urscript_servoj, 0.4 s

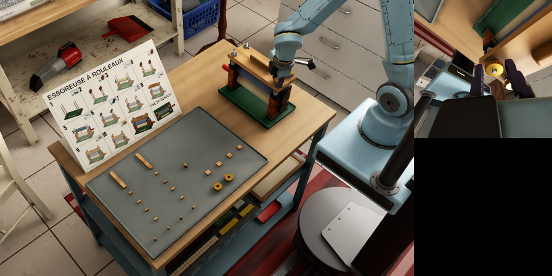R joints 7 22 44 128 -37 45 -15, 384 185 207, 0 0 -100, 85 -52 0, 36. Torso joints 553. Base. Camera -169 1056 1168, 45 -43 -78, -69 -72 0
servoj([0.1166, 0.3872, 0.7727, 2.2292, -0.6411, 0.7885, -0.2636])
rq_move(127)
set_torso([0.553])
set_base([0.000, 0.000, 0.0000])

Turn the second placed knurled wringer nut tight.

servoj([0.3213, 0.4499, 1.0036, 2.2567, -0.8145, 0.8422, -1.0437])
